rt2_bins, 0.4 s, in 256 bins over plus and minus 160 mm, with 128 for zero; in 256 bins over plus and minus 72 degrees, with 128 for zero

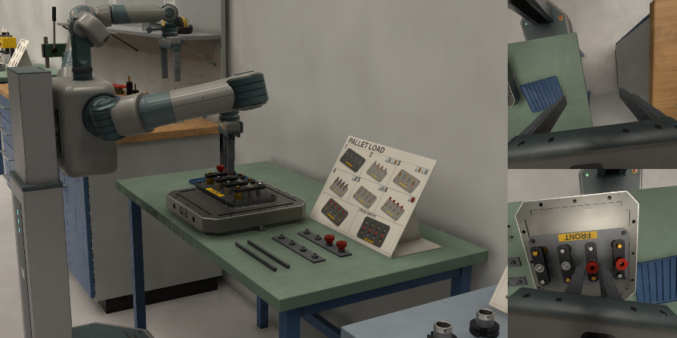R 473 -206 154, 0 0 -100, 23 97 0, 29. L 540 469 393, 0 0 -100, 0 100 0, 128. Base. Camera -514 -2217 703, 46 86 -24, 88 -47 0

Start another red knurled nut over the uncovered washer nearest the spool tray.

0 129 128 128 128 128 46 255 128 128 128 128 128 128 0 128 128 128
